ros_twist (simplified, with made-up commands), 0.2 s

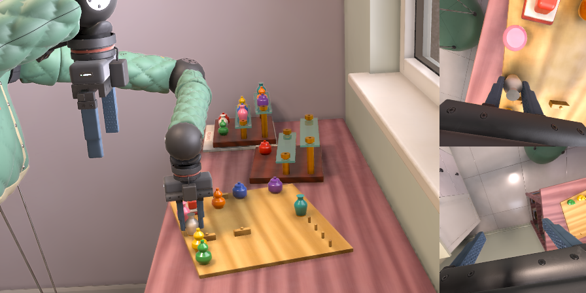R 524 -526 1180, 0 0 -100, 0 100 0, 110. L 584 -25 797, 0 0 -100, 99 17 0, 33. Base. Camera 755 -1461 1463, -6 95 -31, 100 4 -7

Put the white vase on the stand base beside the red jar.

right_twist: {linear: {x: 0.000, y: 0.000, z: 0.000}, angular: {x: 0.00, y: 0.00, z: 0.00}}
right_gripper: {position: 0.110}
left_twist: {linear: {x: -0.004, y: 0.002, z: 0.078}, angular: {x: 0.00, y: 0.00, z: 0.00}}
left_gripper: {position: 0.029}
cmd_vel: {linear: {x: 0.000, y: 0.000}, angular: {z: 0.00}}
